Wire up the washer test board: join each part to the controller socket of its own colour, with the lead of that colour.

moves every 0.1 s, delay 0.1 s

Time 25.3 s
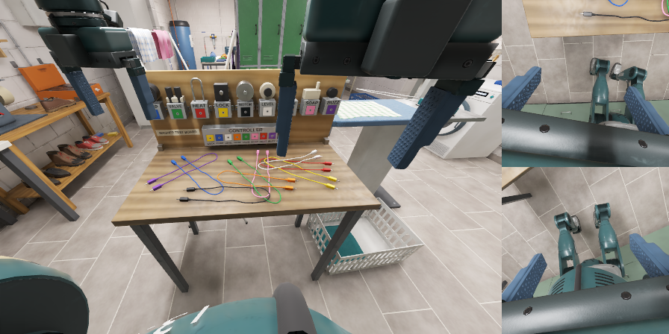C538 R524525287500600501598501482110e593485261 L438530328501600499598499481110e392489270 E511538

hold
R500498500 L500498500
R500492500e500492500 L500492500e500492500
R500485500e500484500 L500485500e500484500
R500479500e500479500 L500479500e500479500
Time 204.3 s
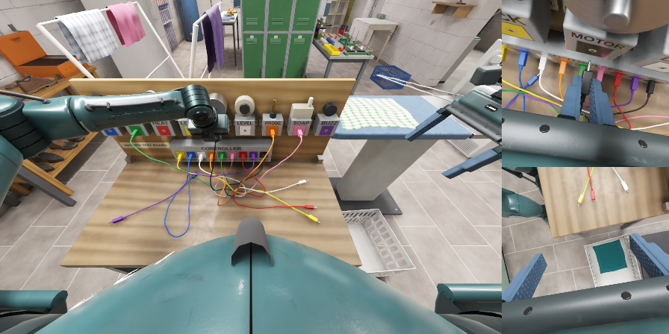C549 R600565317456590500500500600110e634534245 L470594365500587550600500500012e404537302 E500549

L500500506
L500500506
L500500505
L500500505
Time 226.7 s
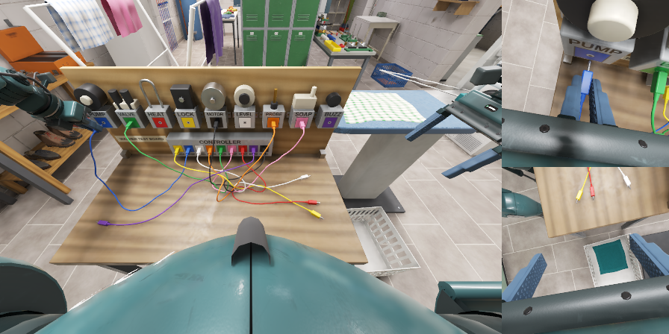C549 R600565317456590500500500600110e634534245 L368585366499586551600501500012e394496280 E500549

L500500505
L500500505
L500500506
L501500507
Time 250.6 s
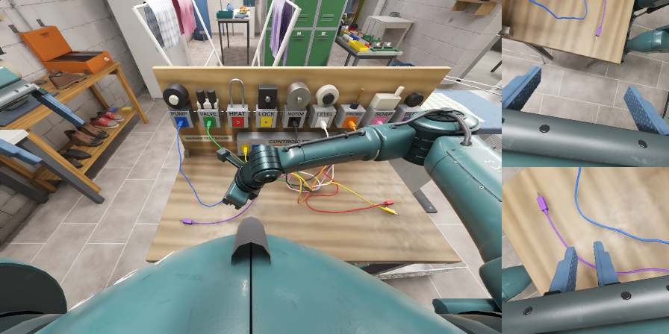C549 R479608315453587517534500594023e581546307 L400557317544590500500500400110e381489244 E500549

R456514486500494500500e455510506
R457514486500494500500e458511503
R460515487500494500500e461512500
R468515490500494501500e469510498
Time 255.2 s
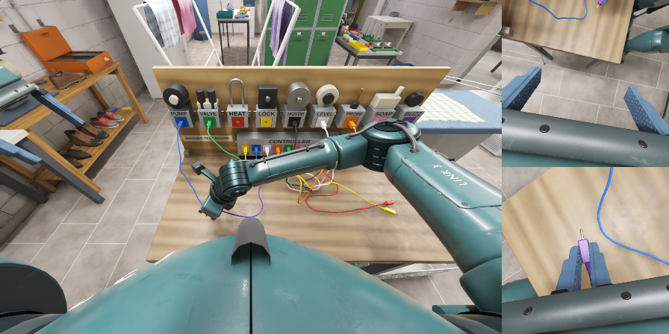C549 R469615313454587518536500593012e565552309 L400557317544590500500500400110e381489244 E500549

R548490514500509500500e544488491
R548490513499509499500e544489488
R548490513499509499500e543489485
R547490513500509500500e542488482
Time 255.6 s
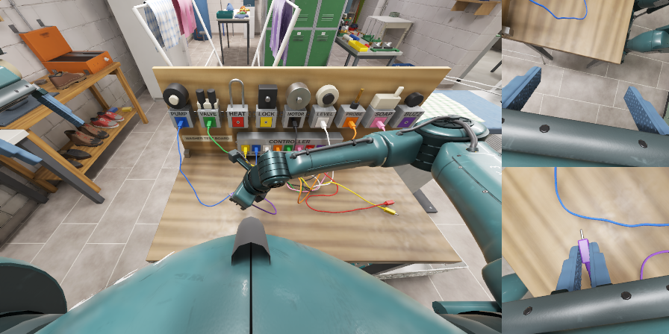C549 R490610319457587524549500587012e585548305 L400557317544590500500500400110e381489244 E500549

R547490513500509500500e541488479
R547490513500509500500e538490476
R547489513500509500500e538489473
R547489513500509500500e533489472
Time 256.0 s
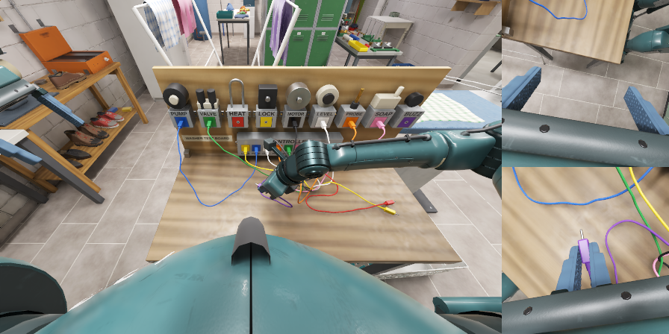C549 R511606324460587530560500580012e603543296 L400557317544590500500500400110e381489244 E500549

R547490513500509499500
R547490514500509499500
R547490514500509500500
R547489514500509500500
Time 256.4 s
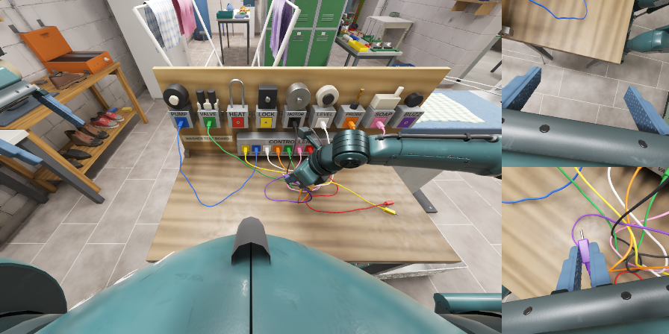C549 R532601330465587535571500571012e617539283 L400557317544590500500500400110e381489244 E500549

R547489513500509500500
R547489513500509500500
R547489513500509500500
R547489514500509500500
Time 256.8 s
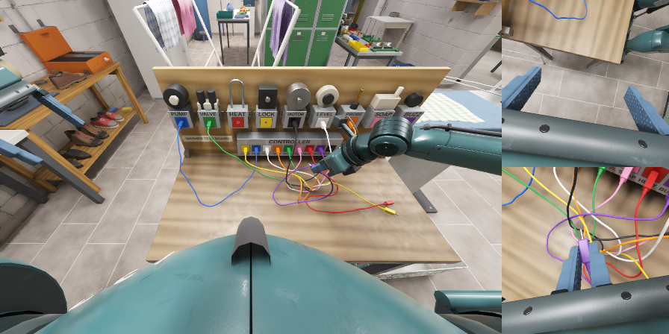C549 R553596336469586540580500560012e626537268 L400557317544590500500500400110e381489244 E500549

R547489514500509500500
R547490513500509499500
R548490513500509499500
R547489514500509500500
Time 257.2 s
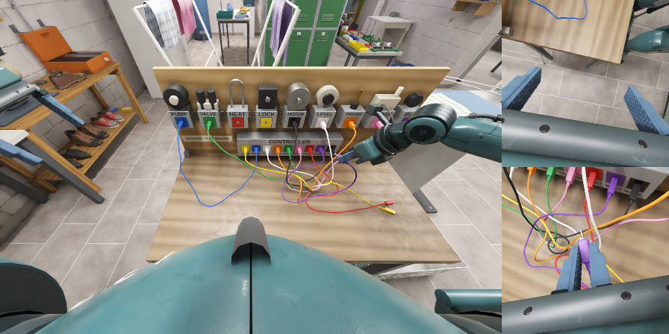C549 R575591342476586544587500549012e631536258 L400557317544590500500500400110e381489244 E500549

R547489514500509500500
R548490514500509500500
R548491514500509499500
R548491514500509499500e501495497 Le500501500
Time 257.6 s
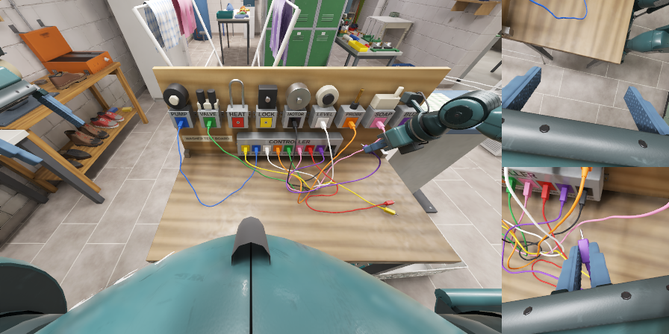C549 R596587347481586547593500537012e632536252 L400557317544590500500500400110e381489244 E500549

R547492513500509500500
R548493514500510500500
R548495514500510499500
R547494514500509499500
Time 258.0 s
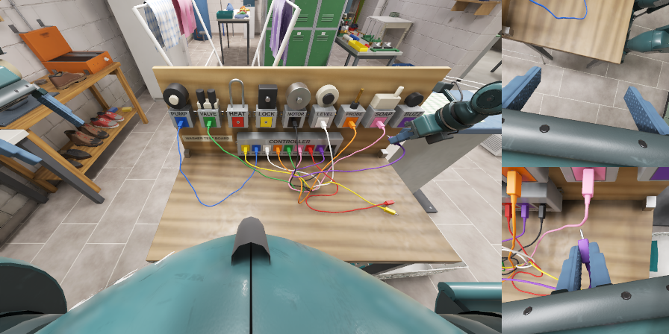C549 R617583353488587549597501523012e632534252 L400557317544590500500500400110e381489244 E500549

R544495514500509500500
R537498516500509500500
R529500518500509499500
R517503518499508499500
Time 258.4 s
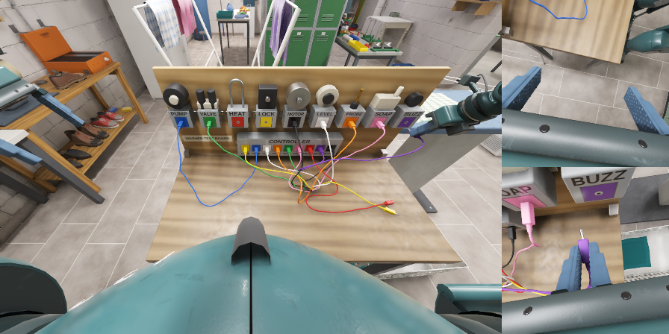C549 R635582360494587549600501509012e631534257 L400557317544590500500500400110e381489244 E500549

R508504517499507499500
R503504512500505499500
R501503507500503499500
R500502503
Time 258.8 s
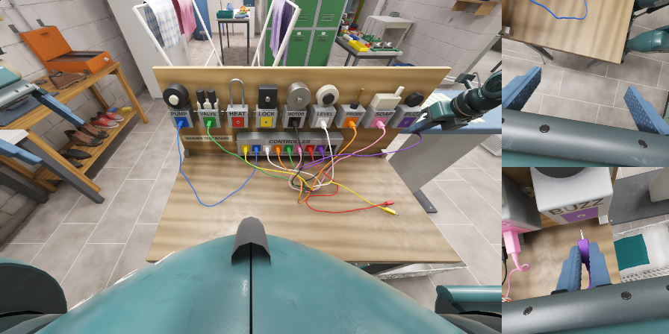C549 R639583366500587549600500500012e628534265 L400557317544590500500500400110e381489244 E500549

hold
R500500500
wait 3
R501499501
R502499502500501501500
R503498503e498497505
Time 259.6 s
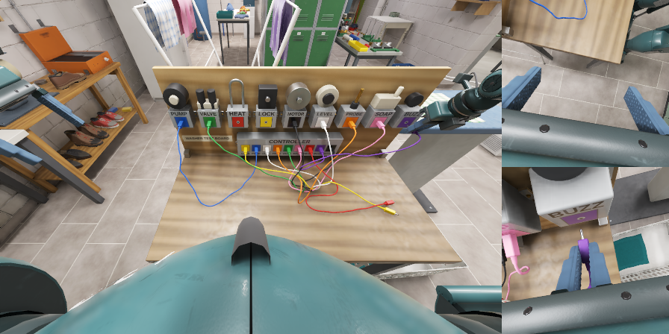C549 R639583367500587549600500500012e628534266 L400557317544590500500500400110e381489244 E500549

R503499504e497495505
R501499505e497496506
R500499506e497499507
R500500506e497500506
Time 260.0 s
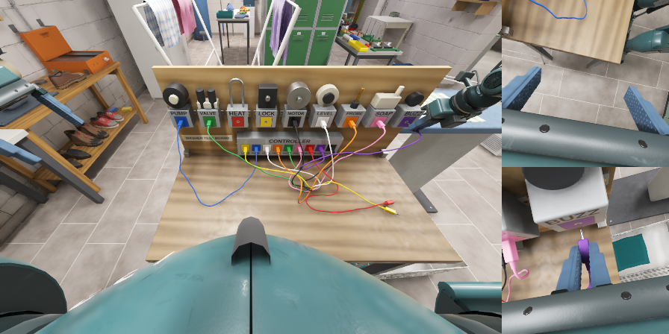C549 R640582368500587549600501499012e627532268 L400556317544590499500499400110e381489244 E500549

R500501506e497502507
R500500506
R501500506
R501500507
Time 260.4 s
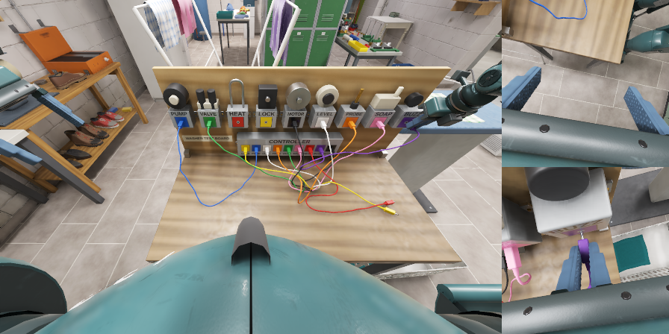C549 R640583371500588548600501499012e625533271 L400557317544590500500500400110e381489244 E500549

R501500509
R501500510
R501500510
R501500512
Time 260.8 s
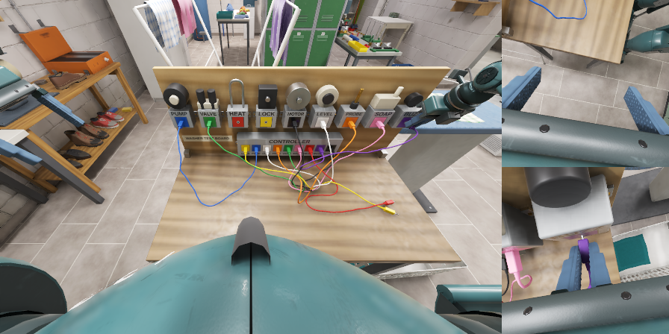C549 R640583372499588547600501499012e624533274 L400557317544590500500500400110e381489244 E500549

R501500514
R501500516
R501502502501500500500
R501501502
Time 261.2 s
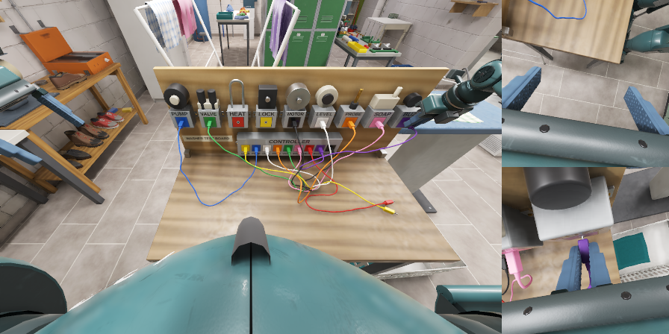C549 R640583373499589546600501499012e623534277 L400557317544590500500500400110e381489245 E500549

hold
hold
R500501504
hold
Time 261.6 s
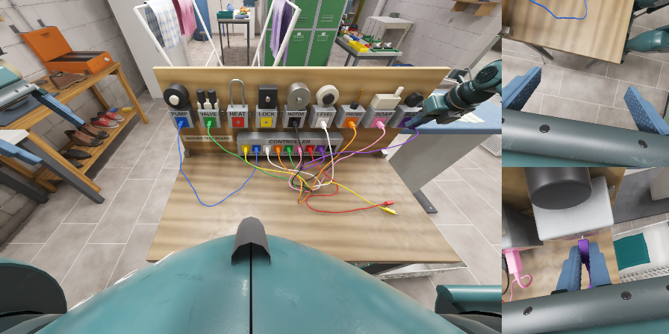C549 R640583372499589546600501500012e624534274 L400557317544590500500500400110e381489244 E500549

R500500503502501499500
R500500501503501499500
R501500499
hold
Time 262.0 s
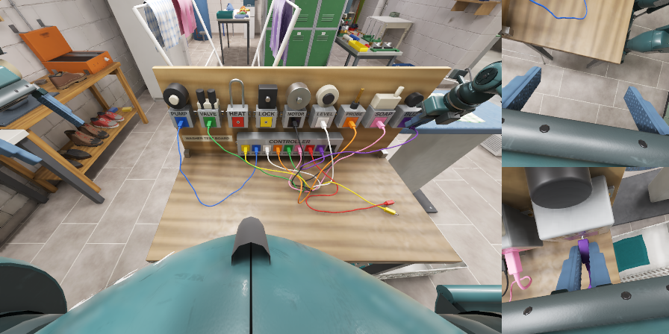C549 R640583372500588548600500499012e624534272 L400557317544590500500500400110e381489244 E500549

hold
R500499500500500500510
R500499499500500500508
R500500499
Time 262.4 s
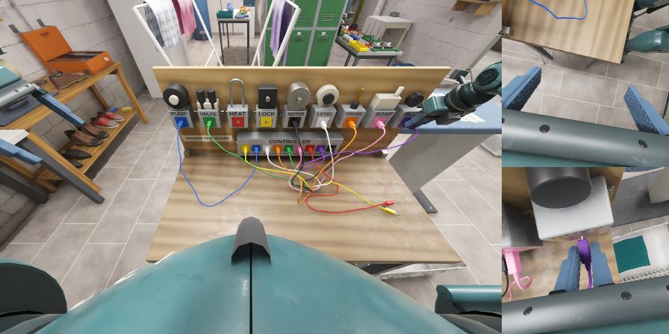C549 R640583372500587549600501499020e625534272 L400557317544590500500500400110e381489244 E500549

hold
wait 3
R500500499499500500500
R500500497497500500500
R500501494496500500500
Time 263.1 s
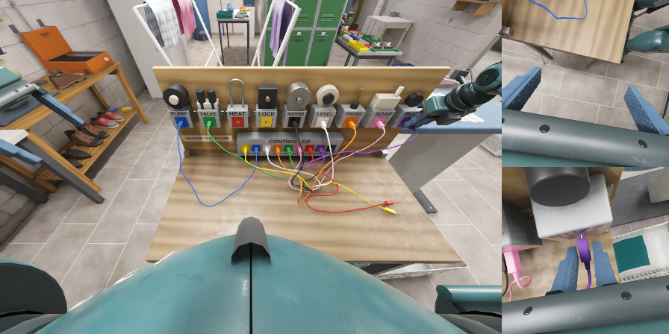C549 R640583371500588548600501499020e625534272 L400557317544590500500500400110e381489244 E500549

R500501491495500500500
R501501489494500500500
R500501489494500499500
R500502491494500499500
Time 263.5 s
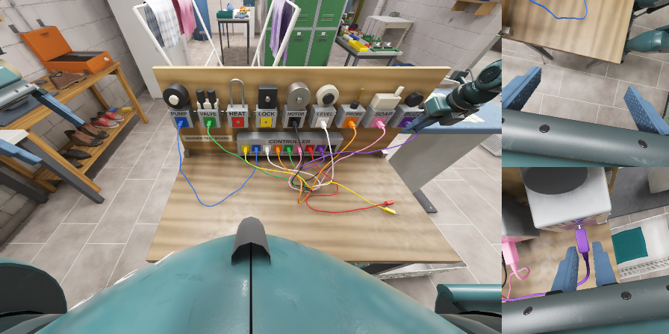C549 R640583368500591541600501499020e625533272 L400557317544590500500500400110e381489244 E500549

R500502492495500500500
R500501495497500500500
R500500497498500500500
hold
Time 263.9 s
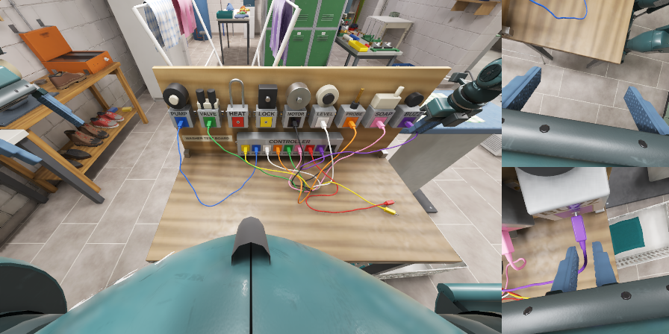C549 R640584365500594535600500499020e624533272 L400557317544590500500500400110e381489244 E500549

hold
R500501500500500500480
hold
hold
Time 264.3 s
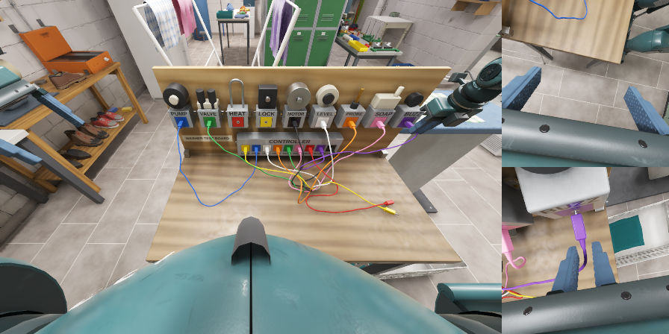C549 R639584364500594534600500499014e624533272 L400557317544590500500500400110e381489244 E500549

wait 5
R501500499
hold
hold
R500500500
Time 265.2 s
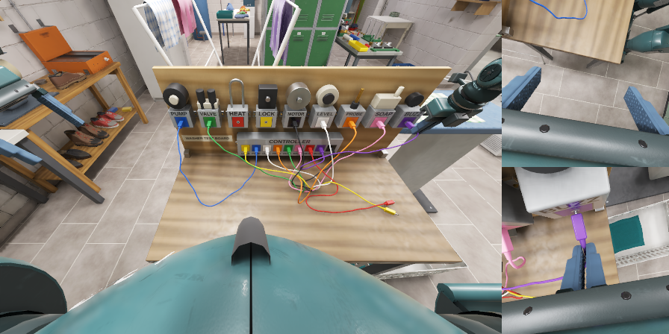C549 R640584364500594534600500499005e624533272 L400557317544590500500500400110e381489244 E500549

R500500502
R500500505
R500500507
R500500509
R500499511
